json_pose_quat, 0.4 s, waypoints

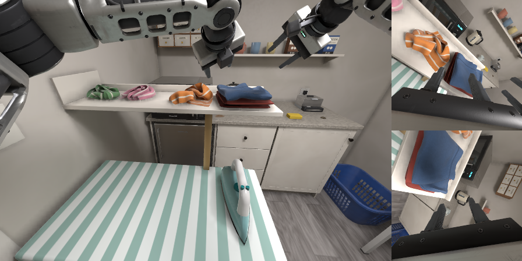R 714 -108 1369, 72 39 -58, 24 65 73, 55. L 609 75 1340, 83 6 -56, 35 -82 44, 58. Base. Head 14 29. Camera 128 22 1385, 85 22 -48, 25 -97 0
{"right": {"position": [0.714, -0.108, 1.369], "rotation": [0.321, 0.263, 0.848, 0.329], "gripper": 0.055}, "left": {"position": [0.609, 0.075, 1.340], "rotation": [0.115, 0.839, 0.273, 0.457], "gripper": 0.058}, "base": [0.000, 0.000, 0.000], "head": [0.248, 0.498]}

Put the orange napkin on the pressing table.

{"left": {"position": [0.632, 0.130, 1.346], "rotation": [0.029, 0.891, 0.151, 0.426], "gripper": 0.062}, "head": [0.249, 0.497]}
